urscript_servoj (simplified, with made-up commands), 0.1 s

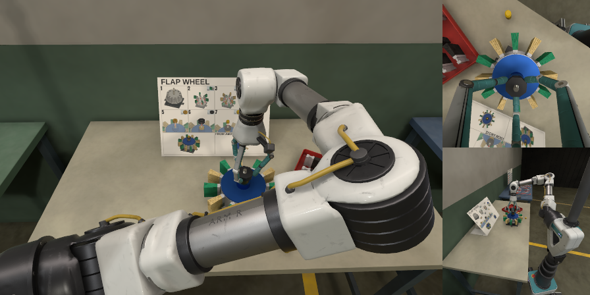R joints 41 130 -50 110 -62 75 98, 273 -554 157, 0 0 -100, 34 94 0, 41, tips 0 -28 199, 23 13 199, -24 13 199. Torso joints 292. Base. Camera -178 -308 752, 67 -26 -69, -35 -94 1
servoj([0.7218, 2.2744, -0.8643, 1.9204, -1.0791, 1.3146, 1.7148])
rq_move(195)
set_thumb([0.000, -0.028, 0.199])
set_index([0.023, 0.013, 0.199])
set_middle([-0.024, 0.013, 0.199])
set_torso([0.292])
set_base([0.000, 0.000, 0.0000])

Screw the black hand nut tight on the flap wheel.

servoj([0.6088, 2.3514, -0.8672, 1.9270, -0.9863, 1.2143, 2.2594])
rq_move(217)
set_thumb([0.000, -0.009, 0.193])
set_index([-0.003, 0.001, 0.190])
set_middle([0.001, -0.002, 0.190])
set_base([0.000, 0.000, -0.0001])
